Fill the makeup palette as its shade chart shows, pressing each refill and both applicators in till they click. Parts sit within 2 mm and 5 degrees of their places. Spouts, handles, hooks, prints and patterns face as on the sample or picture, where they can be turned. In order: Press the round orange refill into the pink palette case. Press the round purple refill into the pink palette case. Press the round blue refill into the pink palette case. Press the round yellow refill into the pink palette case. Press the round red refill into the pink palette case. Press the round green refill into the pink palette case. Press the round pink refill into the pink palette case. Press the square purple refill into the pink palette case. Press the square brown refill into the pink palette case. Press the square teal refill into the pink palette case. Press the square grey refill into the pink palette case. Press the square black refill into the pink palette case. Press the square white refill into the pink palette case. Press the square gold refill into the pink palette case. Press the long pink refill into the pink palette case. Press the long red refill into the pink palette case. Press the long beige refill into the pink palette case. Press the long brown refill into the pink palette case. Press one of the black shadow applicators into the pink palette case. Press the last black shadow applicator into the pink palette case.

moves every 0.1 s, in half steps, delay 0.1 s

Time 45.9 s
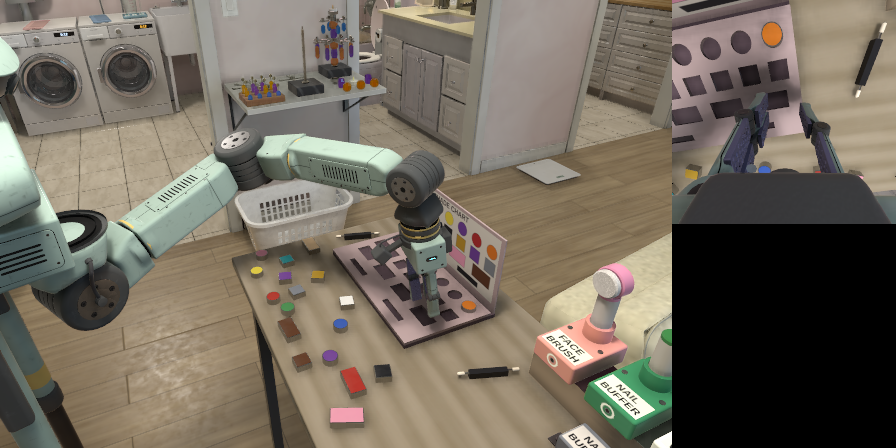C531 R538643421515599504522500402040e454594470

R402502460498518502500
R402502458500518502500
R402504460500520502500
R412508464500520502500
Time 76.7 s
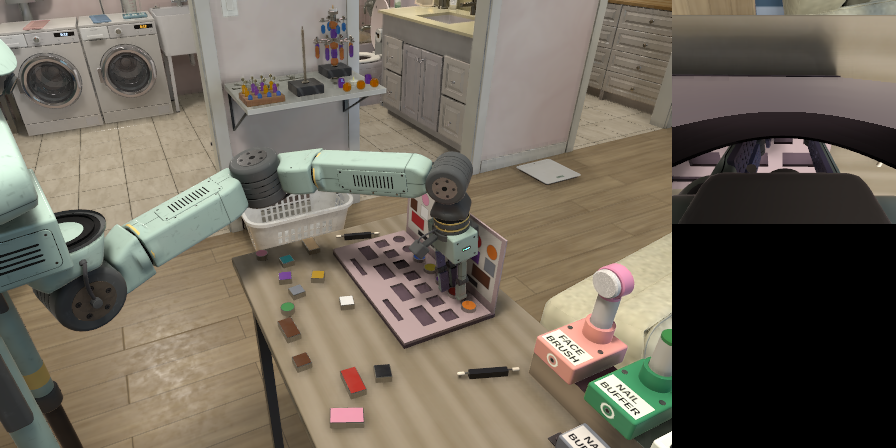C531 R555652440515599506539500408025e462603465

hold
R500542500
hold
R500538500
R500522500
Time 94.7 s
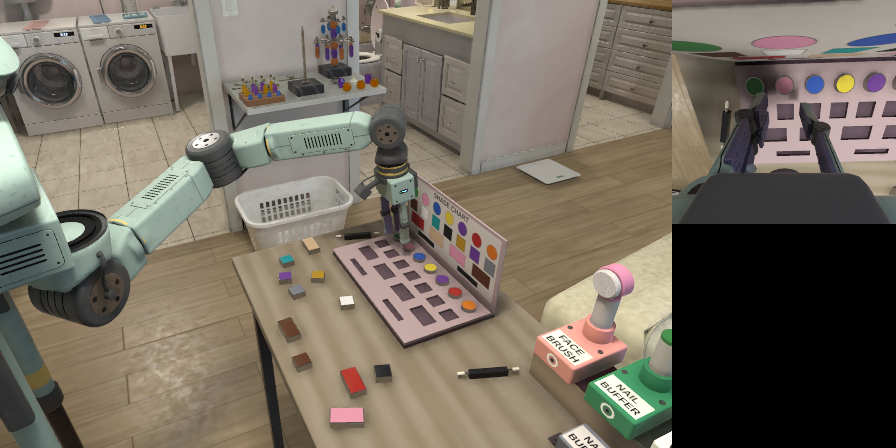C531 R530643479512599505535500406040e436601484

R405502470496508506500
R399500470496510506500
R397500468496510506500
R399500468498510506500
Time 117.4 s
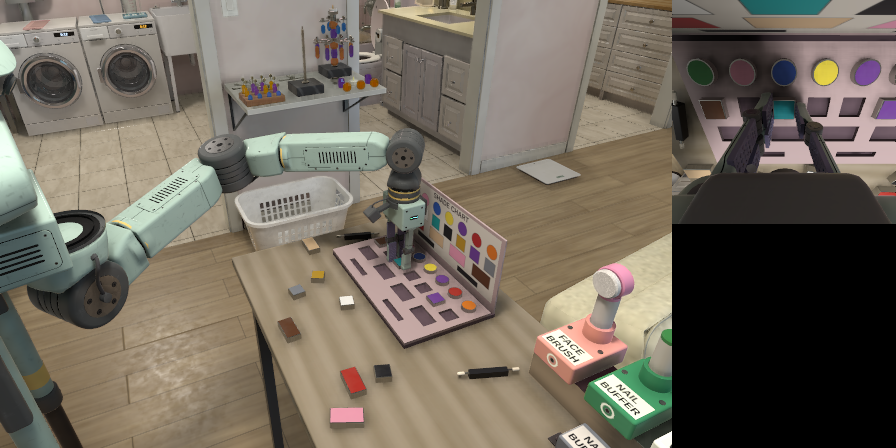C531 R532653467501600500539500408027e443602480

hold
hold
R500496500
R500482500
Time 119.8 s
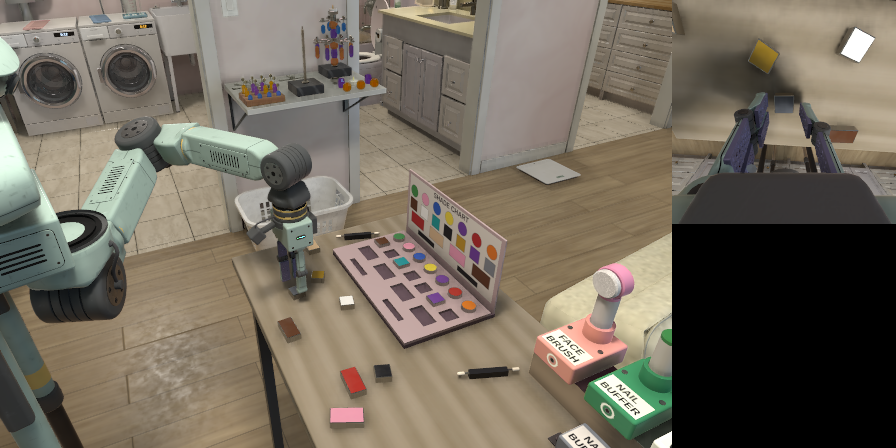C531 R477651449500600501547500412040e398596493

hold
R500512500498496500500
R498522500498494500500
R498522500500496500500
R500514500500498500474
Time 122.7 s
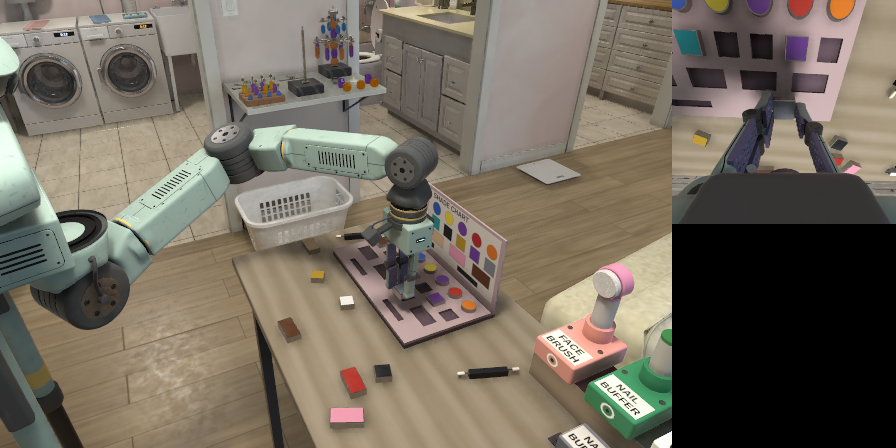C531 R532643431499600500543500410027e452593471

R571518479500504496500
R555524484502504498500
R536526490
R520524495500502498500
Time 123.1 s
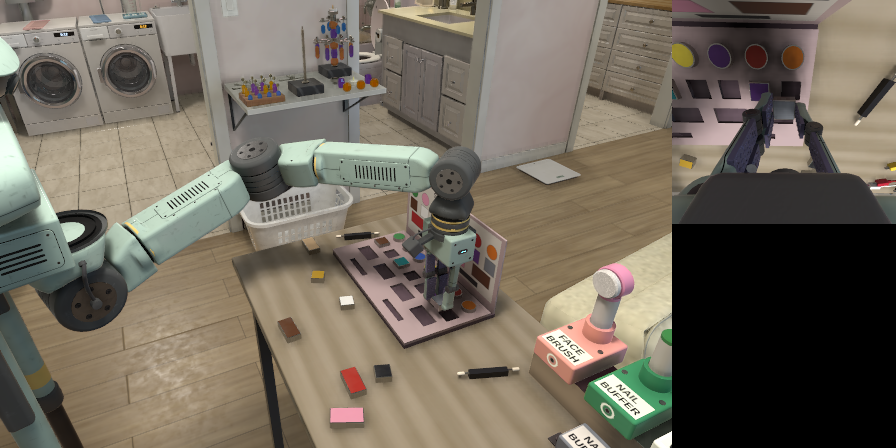C531 R547646426499600500540500408027e464597460

R510514500
hold
hold
hold
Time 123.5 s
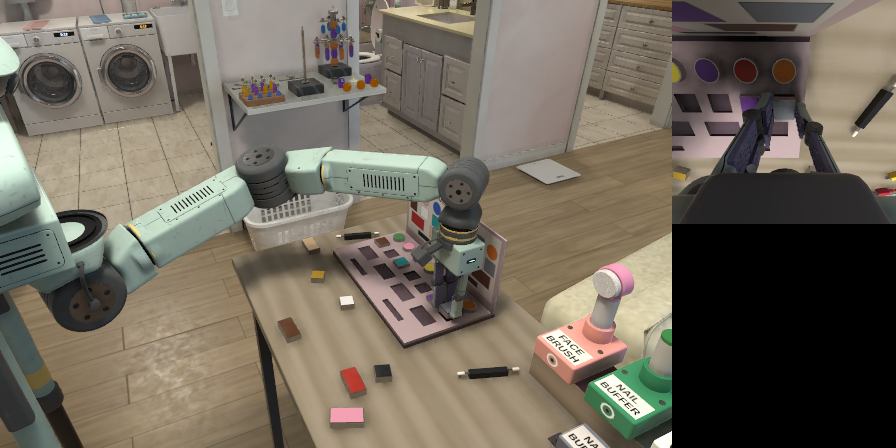C531 R550650426500600500539500408027e466599458

hold
R500504500
R500508500
R500510500
R500510500
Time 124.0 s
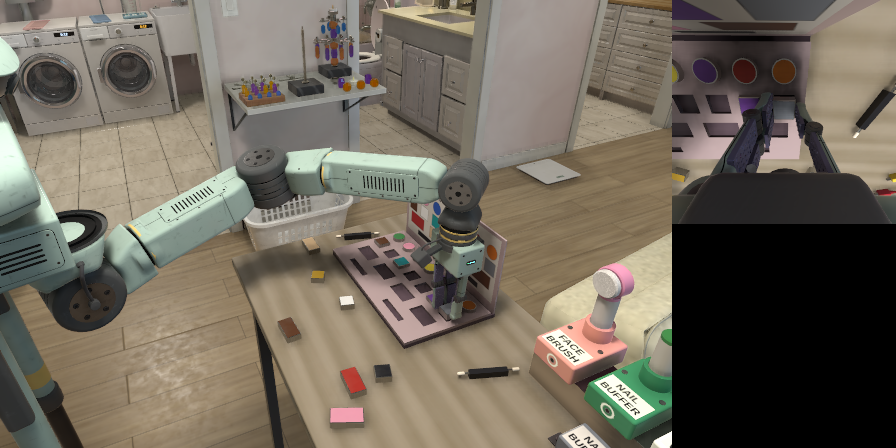C531 R550651426500600500539500408027e466599458

R500512500
R500514500
R500516500
R500524500
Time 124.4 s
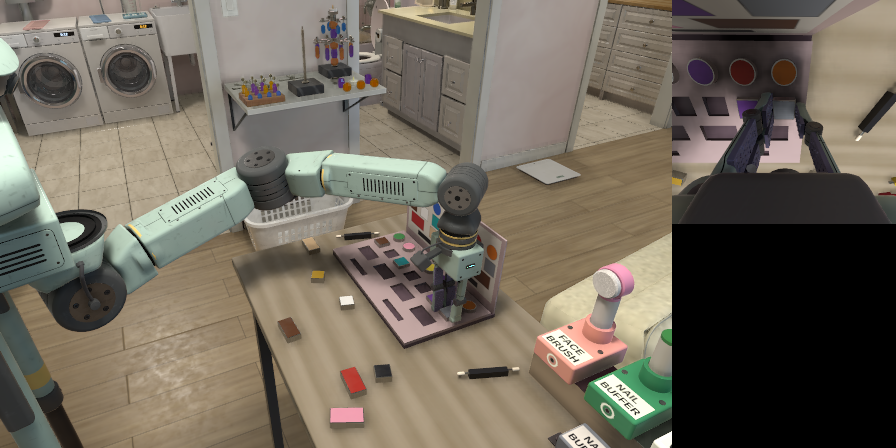C531 R550652426500600500539500408027e466600459

R500534500
R500540500
R500542500
hold
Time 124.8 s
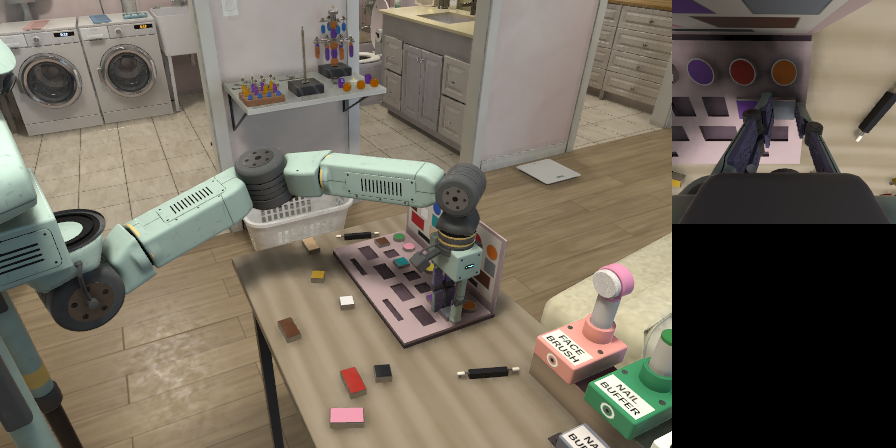C531 R550653426501600500539499408027e466600459

hold
R500520500
R500504500500500504510
R500500500500500502506
hold
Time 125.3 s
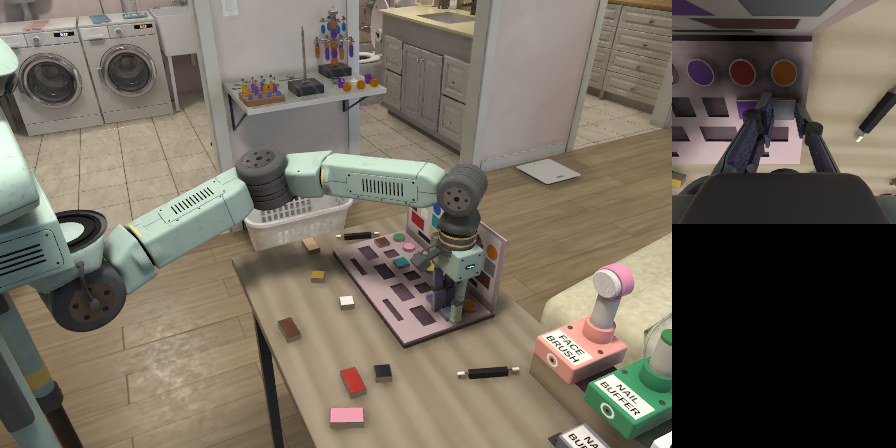C531 R550653426500600500539500408028e466600459

hold
R500496500
R500482500
R498466498
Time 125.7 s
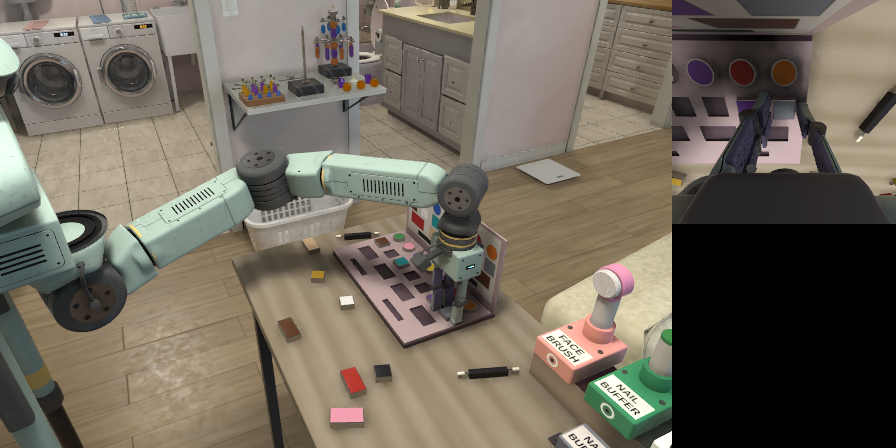C531 R550652426500600500539500408033e466600459

R490458490500504500500
R479460479500508500507
R464476465500512500500
R452492456500514500500
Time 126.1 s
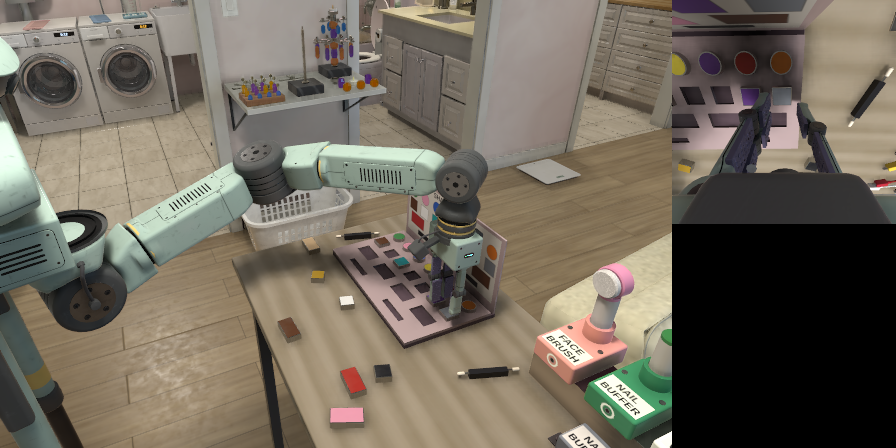C531 R548645423500600500537500407033e465596458

R440500445500516502500
R433500435500516502500e481484515
R429502433500516502500
R429506433498516500500
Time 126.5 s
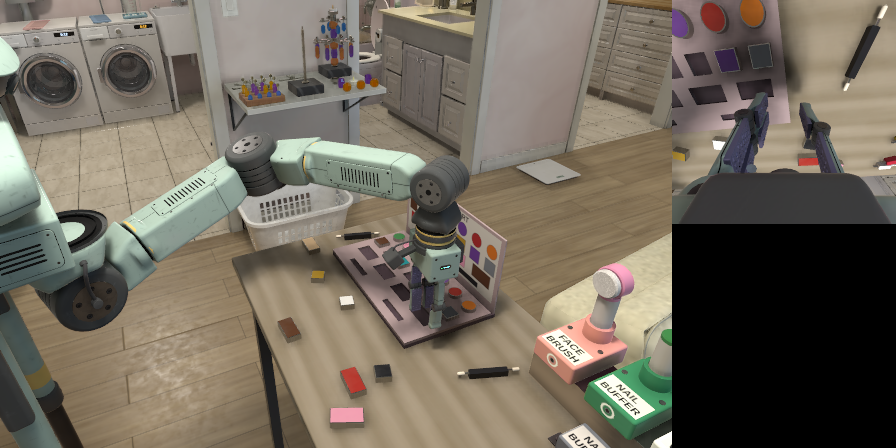C531 R536644412500600500526500404040e461593462

R435510437498516502500
R444516444498516502500
R454520456500516502500
R462522466500514502500
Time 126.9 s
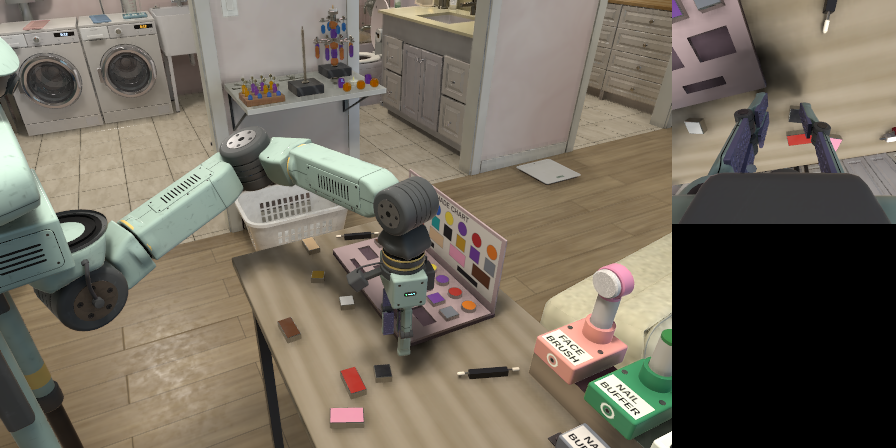C531 R522645399500600500515500401040e459592464

R475524477498510500500
R485522487498506500500
R494514494
hold
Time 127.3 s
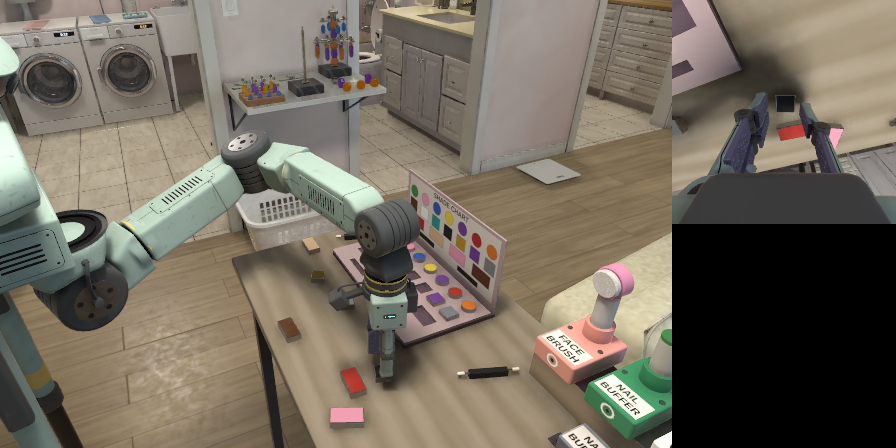C531 R516650394500600500507500400040e459594464

hold
hold
R500510500
R500520500
R500522500500502500500
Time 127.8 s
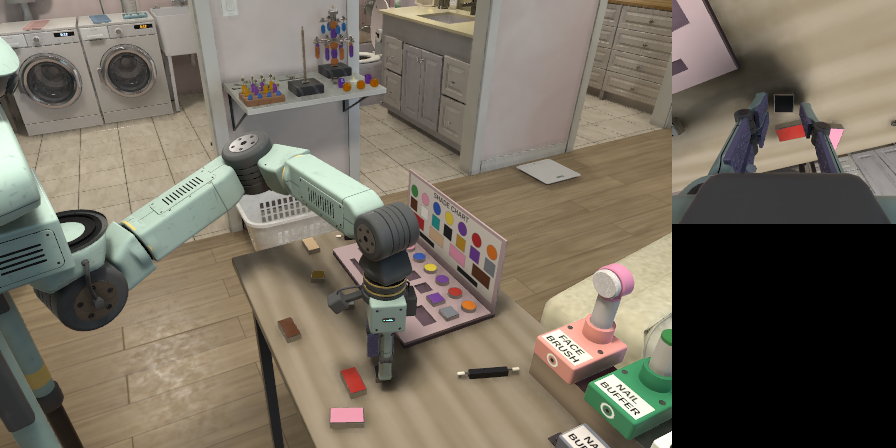C531 R516651394500600500507500400040e460595464

R502516500500502500474
R502510500
R500506500
hold
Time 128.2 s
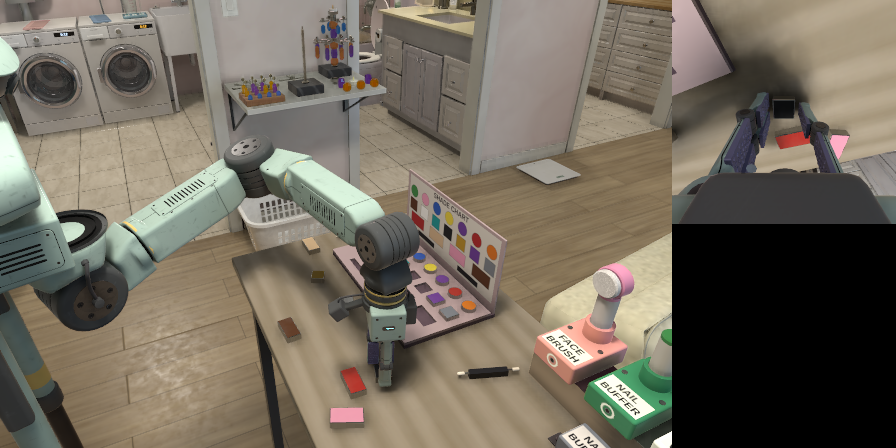C531 R516655393500600500506500400034e460596464

hold
hold
hold
hold
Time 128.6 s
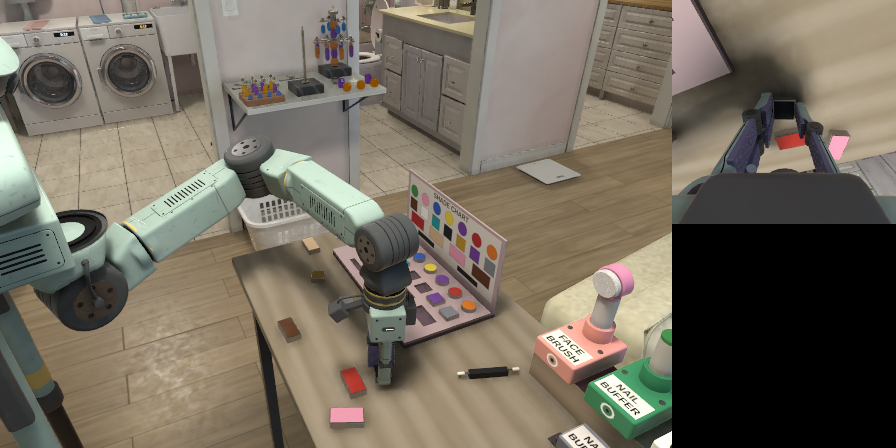C531 R516655393500600500506500400027e460596465

R500482500
R500464502
R505456514500496500500
R509460528500492500500
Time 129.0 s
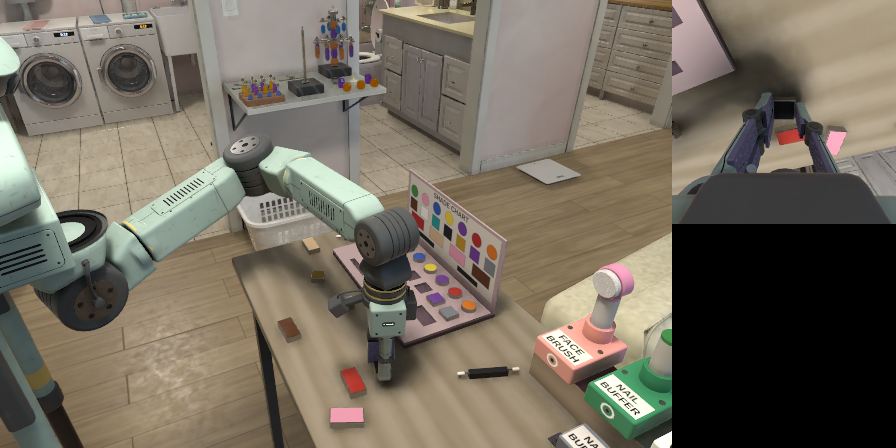C531 R516652394500600500506500400027e460595464

R516466545500490500500
R521472561500490500500
R525484577500490500500
R530492589500488500500
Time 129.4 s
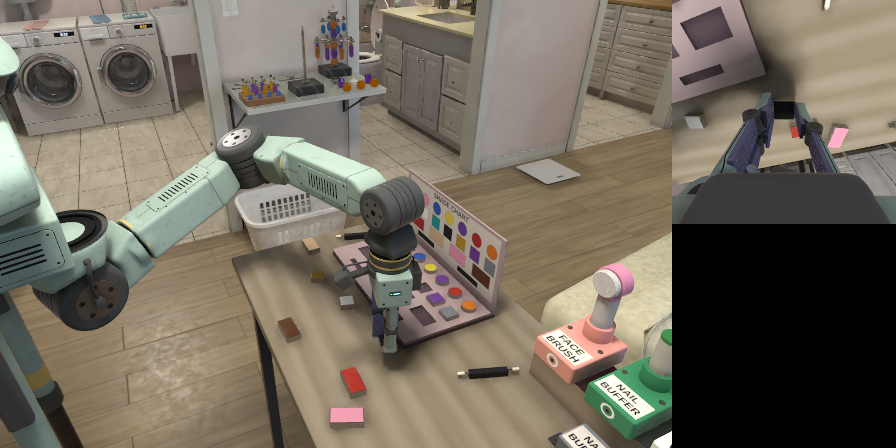C531 R519644402500600500512500401027e456592467

R530500591500488500500
R528500591502488500500
R528500589502488500500
R530500593502488500500
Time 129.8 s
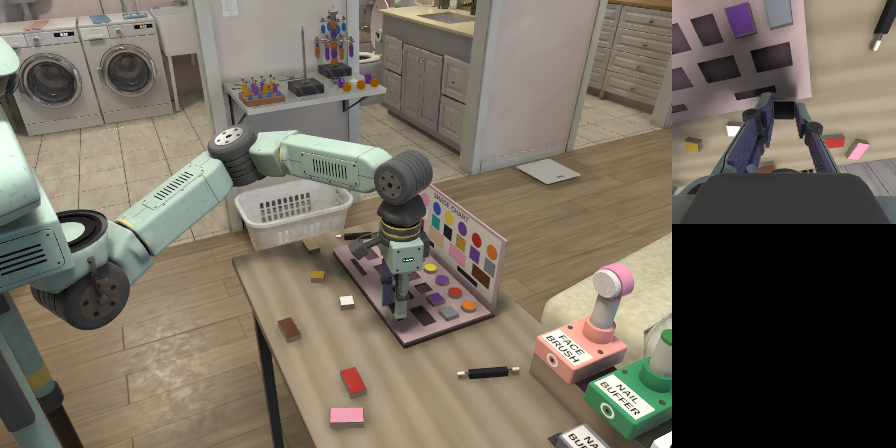C531 R525643419500600499520499402027e451594472

R530502591500488500500
R530502591500488500500
R528506585502488498500
R525510573502488498500
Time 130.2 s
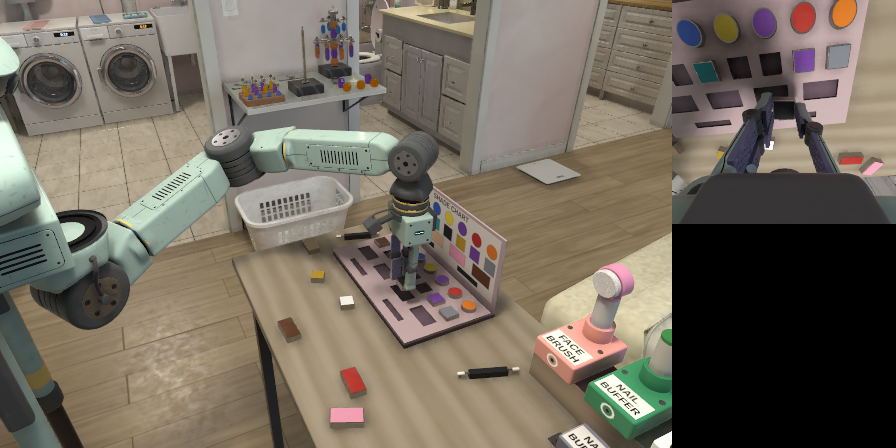C531 R532643441499600499529499404027e449595474

R521516559502490500500
R514520545502492500500
R509524530502492500500
R505522518500494500500
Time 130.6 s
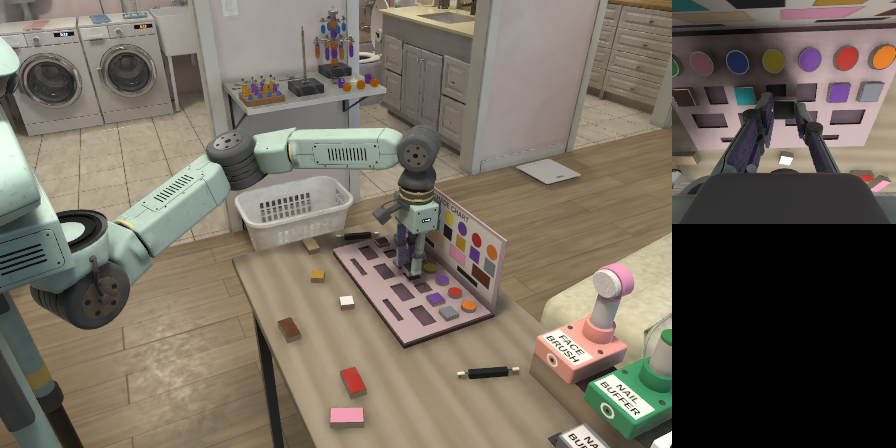C531 R536646453499600500536500407027e449598475

R504514508
R502504502
hold
hold
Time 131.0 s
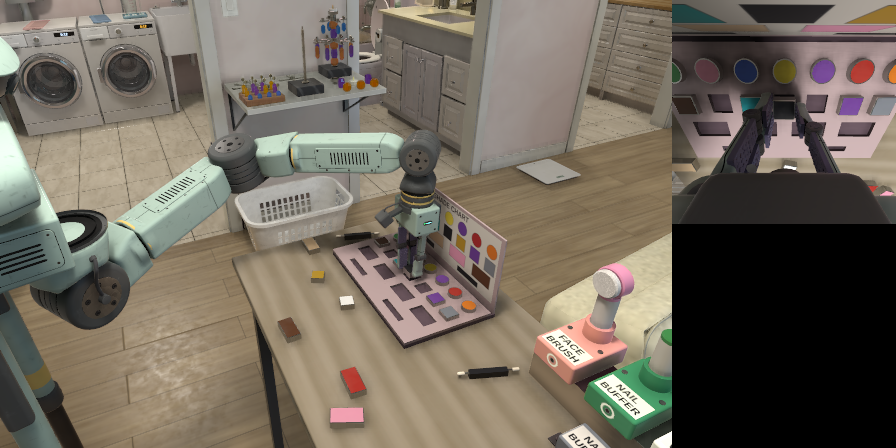C531 R537650457499600500539500408027e449599475

R500504500
R500508500
R500510500
R500510500
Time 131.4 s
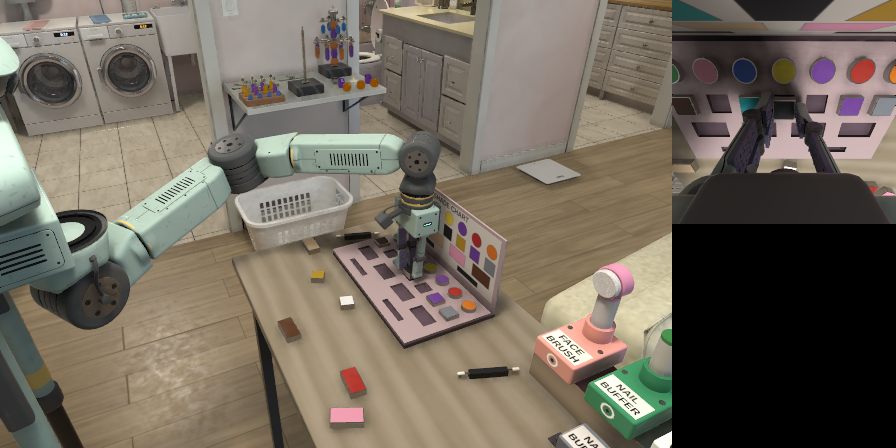C531 R537650457500600500539500408027e449600476

R500510500
R500512500
R500516500
R500524500
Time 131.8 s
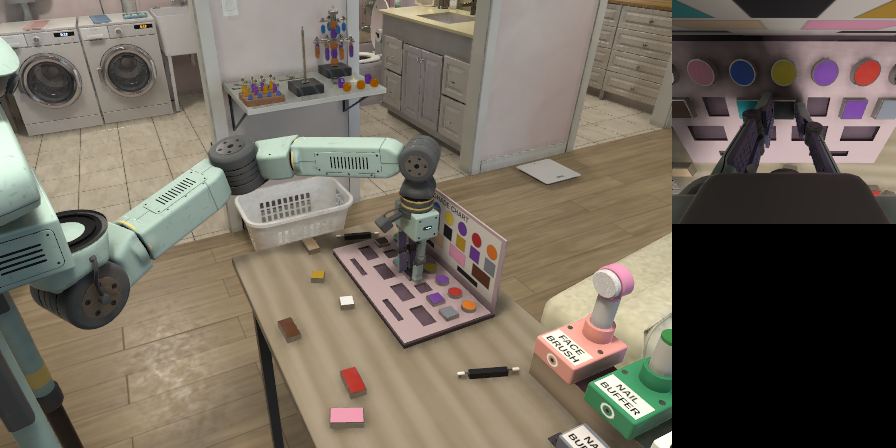C531 R537652457500600500539500408027e449601476

R500532500500500500500
R500540500
R500540500
hold
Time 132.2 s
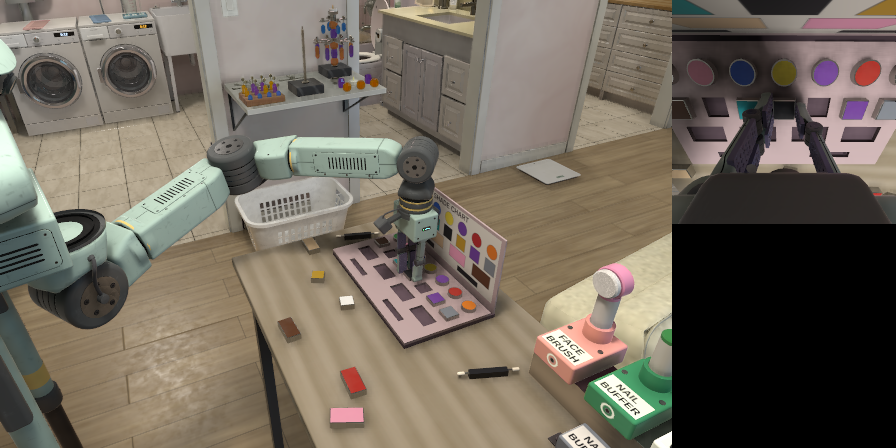C531 R537653457501600500539500408027e449601476

hold
R500520500
R500504500498500502510
R500500500500500502506
hold
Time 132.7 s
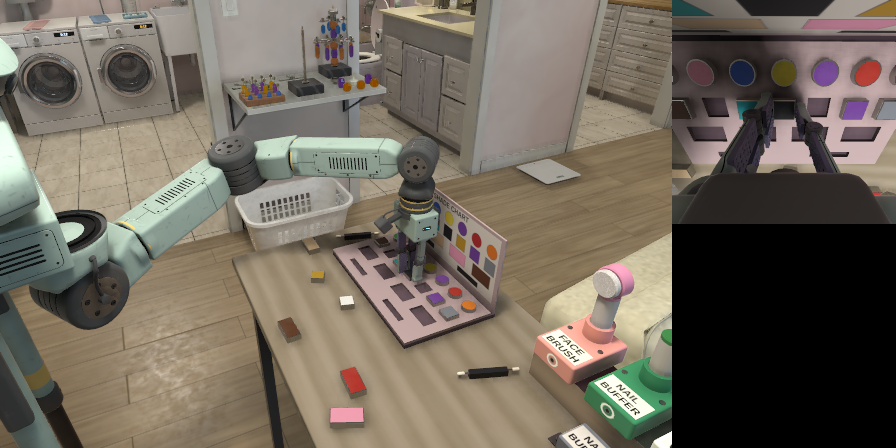C531 R537653457500600500539500408027e449601476

R500498498500500500500
R500496500
R500482500
R498466498
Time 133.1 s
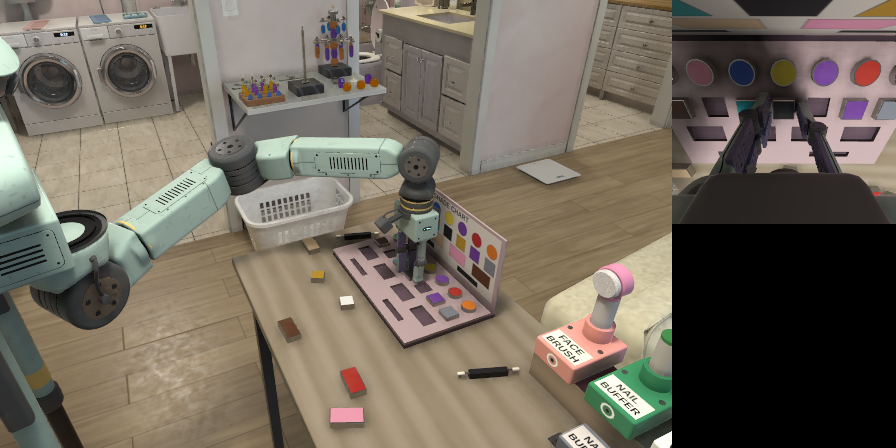C531 R537652457500600500539500408033e449601476

R488458493500504500500
R473460487500508500507
R453476478500512500500
R435492469500514500500e451482526
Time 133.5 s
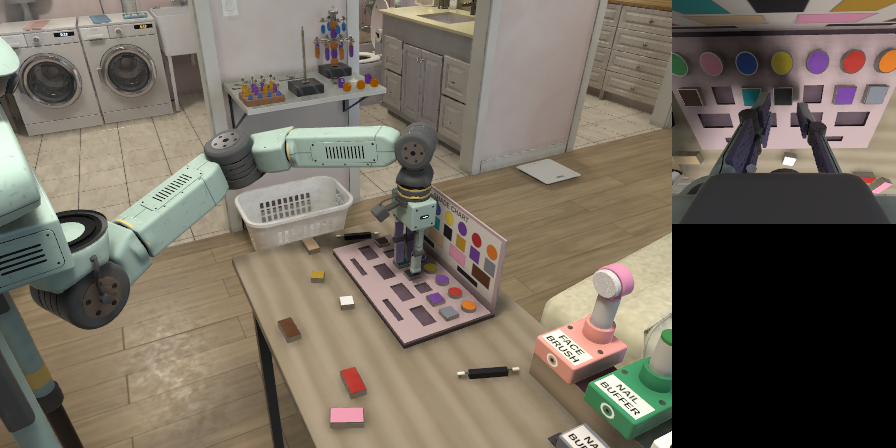C531 R535646456500600500537500407033e447597476

R420502461500514500500
R414504456500516502500
R414510456498516502500
R422516461498516502500
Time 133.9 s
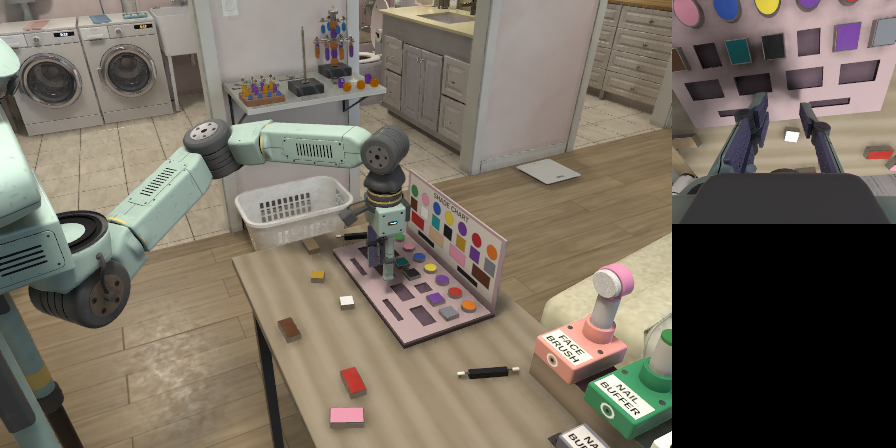C531 R519644447501600501526500403040e436594482

R437520469498514502500
R453522476498512502500
R469524483498510502500
R482524491500508500500
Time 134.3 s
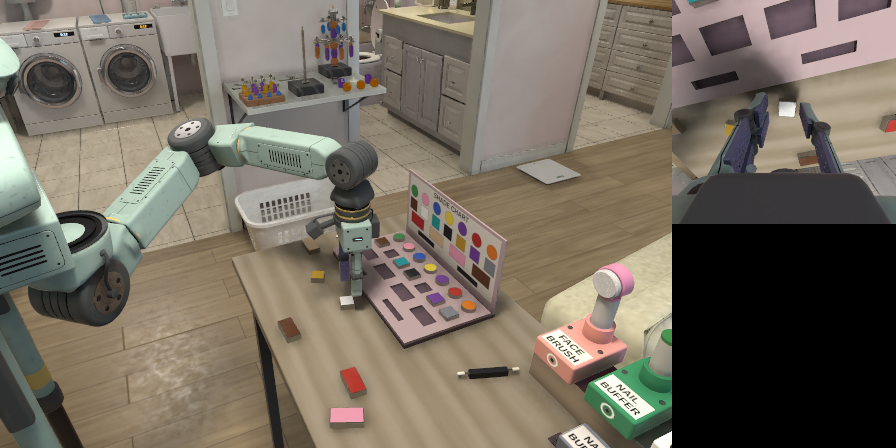C531 R505648440500600500516500401040e427595486

R492514496
R498506498
hold
hold
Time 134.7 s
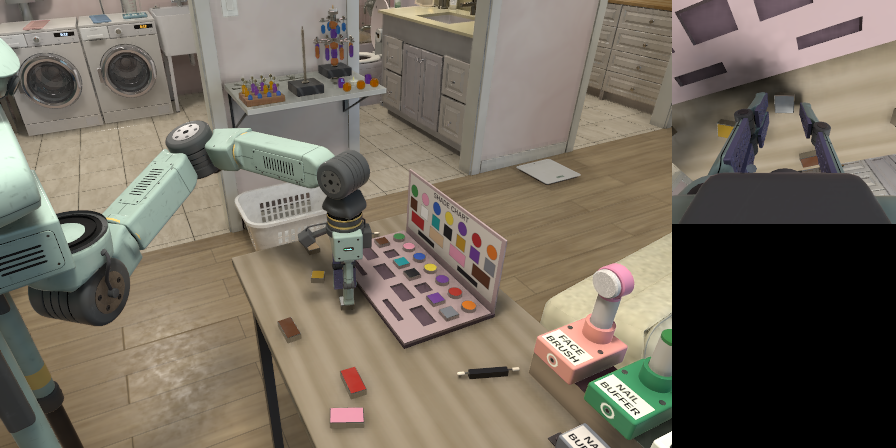C531 R502651439501600500513500401040e426597487

R498510500
R498520500
R500522500
R500518500500500500474
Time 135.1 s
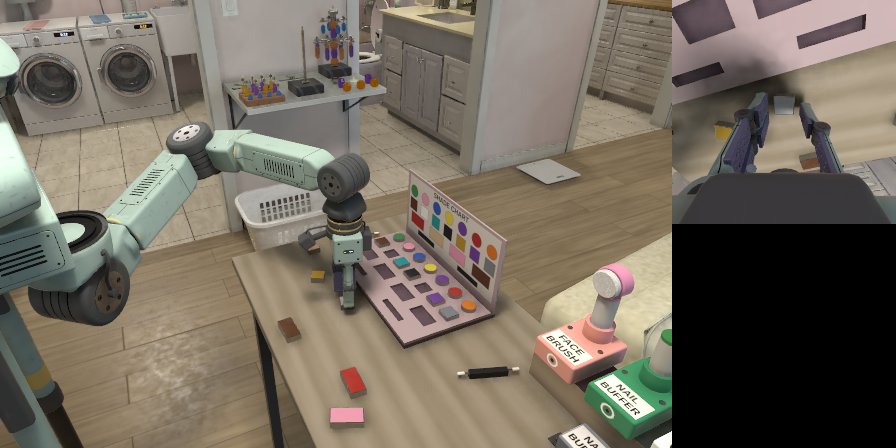C531 R502652439500600500513500401040e426598488

R500510500
R500504500
hold
hold
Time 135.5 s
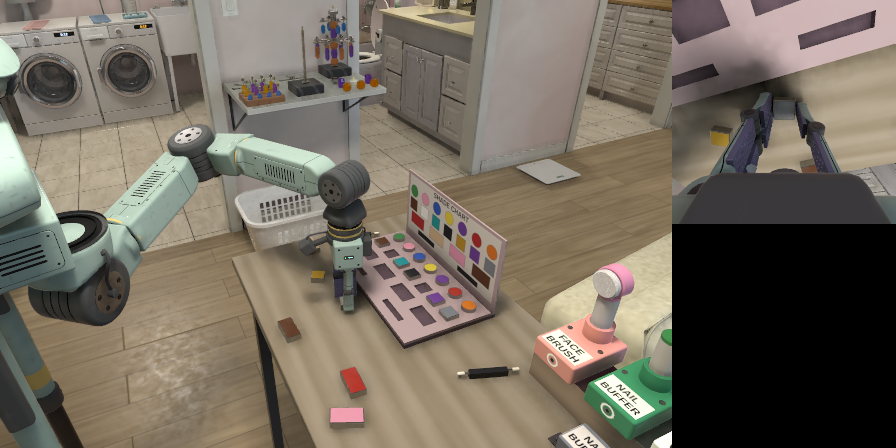C531 R502655439500600500513500401031e426599488

hold
hold
R500484500
R500466502500498502500
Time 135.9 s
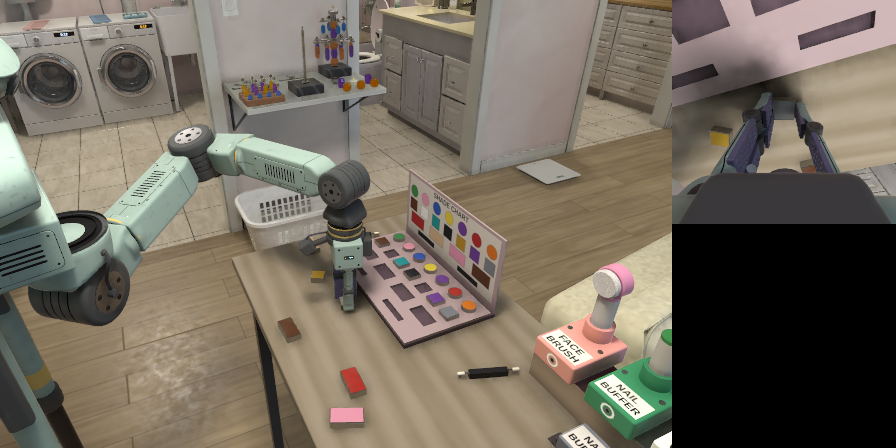C531 R502655439500600500513500401027e426599488

R507456512500496500500
R517458523500494500500
R528466539500490500500
R536472554500488500500
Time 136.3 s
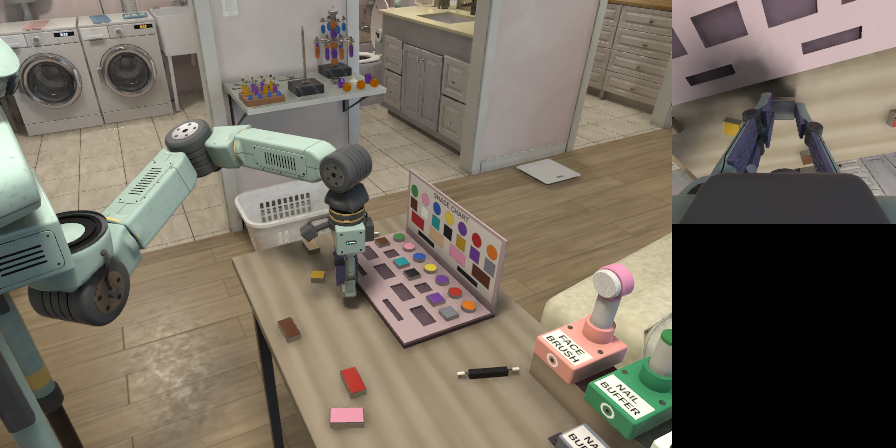C531 R504647442500600500515500401027e426595487

R545486568500488500500
R553494578500488500500
R555500578502488500500
R553502578502486498500
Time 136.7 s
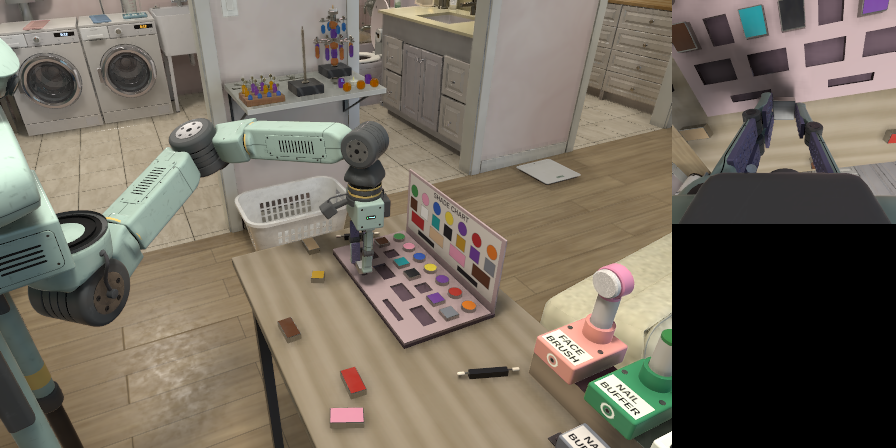C531 R513643455499600499524499403027e429595486

R549506574502486498500
R545510568502488498500
R536516552502490500500
R528522541502490500500
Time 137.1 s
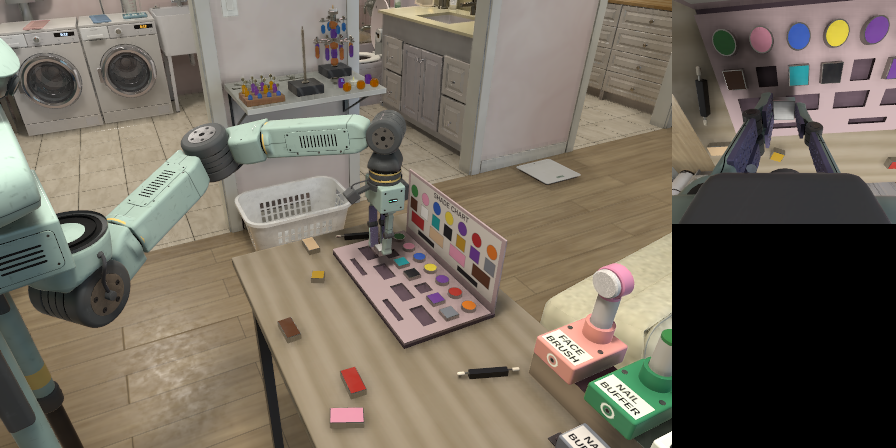C531 R523644471499600499533500406027e435597484

R519526527502492498500
R511522516500494498500
R504512508
hold
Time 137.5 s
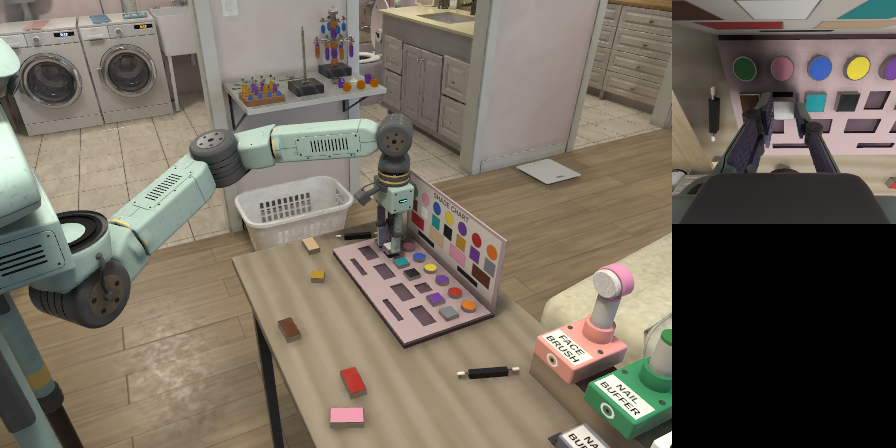C531 R528649477500600500539500408027e438600483

hold
hold
hold
R500504500
R500508500
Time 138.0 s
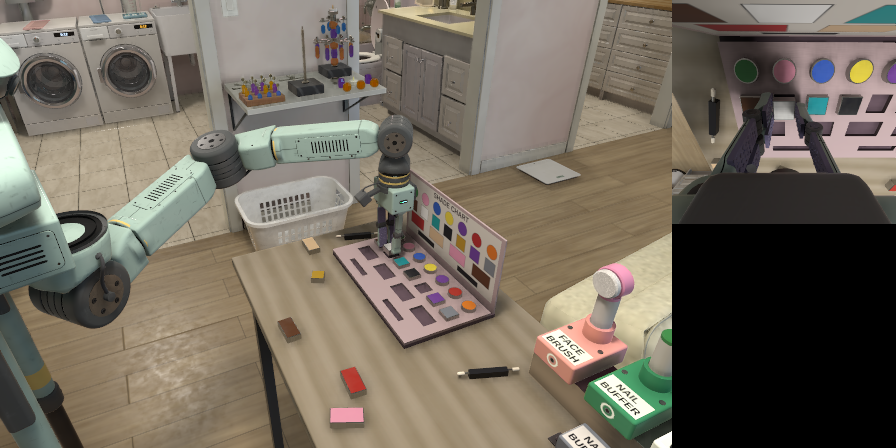C531 R528649477500600500539500408027e438600483

R500512500
R500512500
R502512500
R500514500
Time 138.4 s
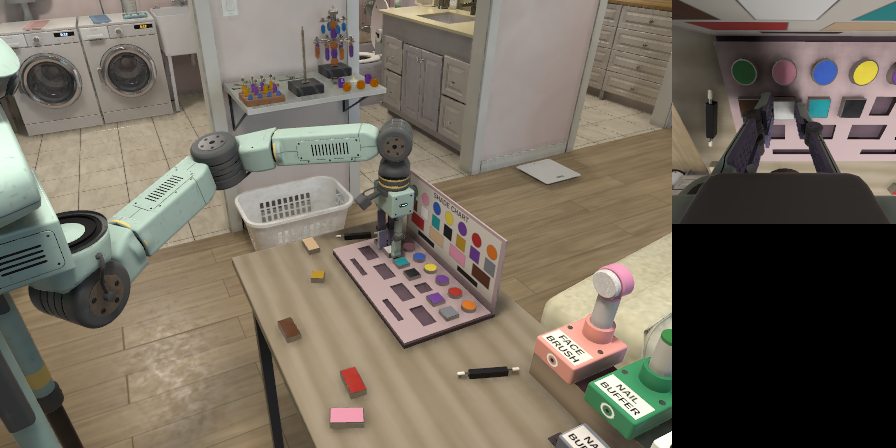C531 R528651477500600500539500408027e438601483

R500520500
R500524500
R500532500
R500540500500500502500
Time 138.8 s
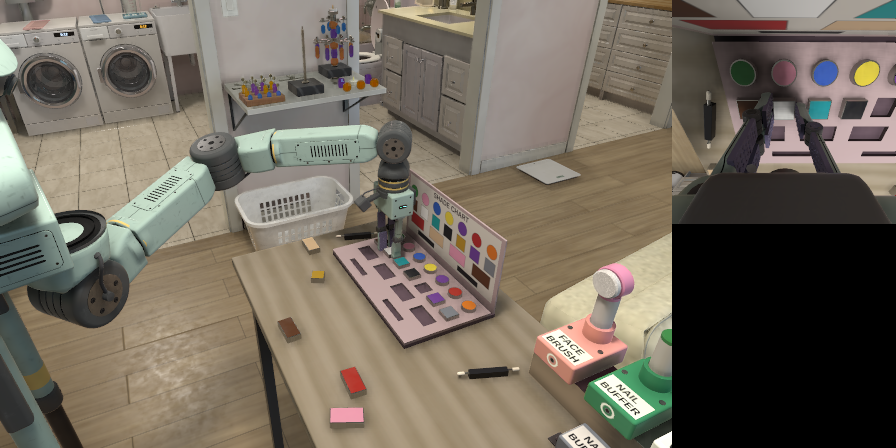C531 R528652477501600500539500408027e438602483

R500542500
hold
hold
R500520500
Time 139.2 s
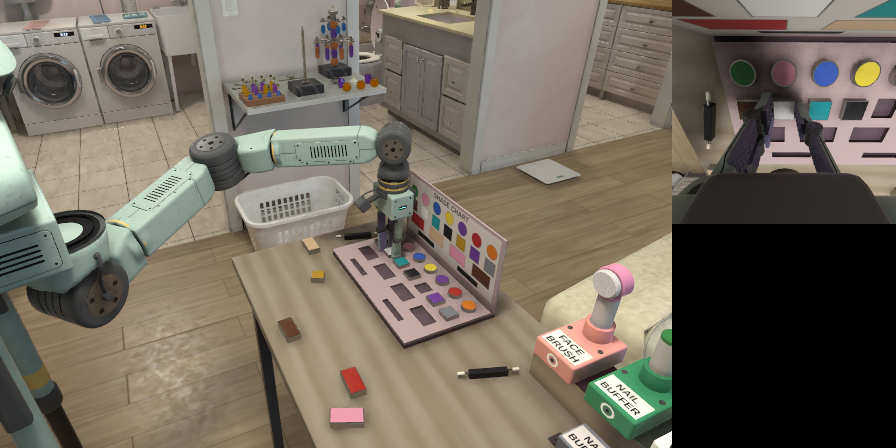C531 R528653477501600501539500408027e438602483

R500504500498500502510
R500500500498500502506
hold
hold
